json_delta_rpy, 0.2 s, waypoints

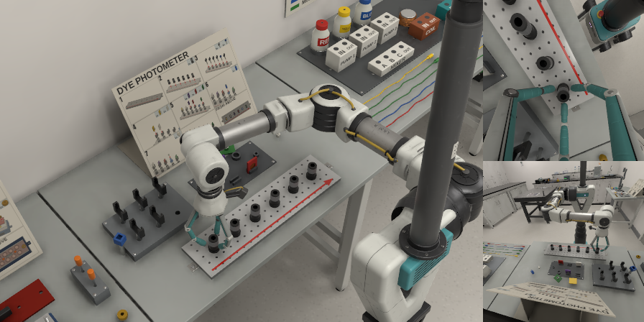R 477 157 56, -1 0 -100, -54 84 1, 40, tips 0 -27 199, 23 11 199, -21 15 199. Base. Camera -278 704 1406, 51 -43 -75, -65 -76 0

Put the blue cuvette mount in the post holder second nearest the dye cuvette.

{"arm": {"position": {"x": 0.2, "y": -0.2, "z": 0.1}, "grip": 0.24, "thumb": {"thumb_x": 0.0, "thumb_y": 0.1, "thumb_z": 0.0}, "index": {"index_x": 1.2, "index_y": 1.1, "index_z": -0.1}, "middle": {"middle_x": -1.2, "middle_y": 0.4, "middle_z": -0.1}}, "base": {"forward": 0.0, "left": -0.1, "turn_left": 0.0}}
